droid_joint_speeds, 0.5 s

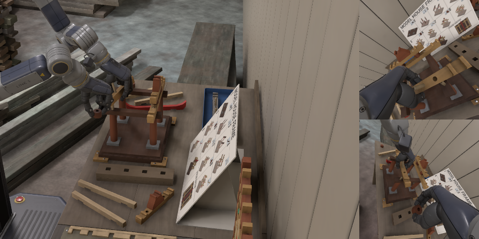R joints 74 43 -73 107 63 -81 -27, 442 -231 247, 0 0 -100, 70 72 0, 18, tips 15 29 124, 23 62 125, 7 63 125, -10 43 56, -22 42 51. L joints 4 30 -59 94 -6 -92 59, 462 -10 181, -2 2 -100, -100 -9 2, 7, tips 14 -34 124, 24 -56 126, 6 -56 125, -10 -41 61, -21 -40 55. Torso joints 703. Base. Camera 811 -1498 1026, -8 85 -52, 99 11 3

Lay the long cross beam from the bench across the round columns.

[0.00, 0.00, 0.00, 0.00, 0.00, 0.00, 0.00, 0.96, 0.000, 0.000, 0.000, 0.000, 0.000, 0.000, 0.000, 0.000, 0.000, 0.000, 0.000, 0.000, 0.000, 0.000, 0.000, -0.11, 0.11, 0.09, -0.15, 0.09, -0.09, 0.07, 0.93, 0.000, 0.000, 0.000, 0.000, 0.000, 0.000, 0.000, 0.000, 0.000, 0.000, 0.002, 0.005, -0.001, 0.001, 0.005, 0.000, 0.000, 0.000, 0.000]
